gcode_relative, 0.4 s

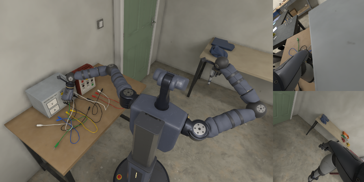R 505 -186 397, 0 0 -100, 100 0 0, 96, tips 15 -12 123, 21 106 124, 4 106 125, -13 107 122, -28 104 102. L 3 747 75, 18 15 -97, 96 20 21, 0, tips 11 -53 103, 20 -44 105, 7 -45 61, -10 -43 56, -22 -42 51. Base. Camera -583 -149 1107, 66 32 -68, 49 -87 7

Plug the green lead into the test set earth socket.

T2 G91 G1 X0.2 Y0.2 Z-2.7
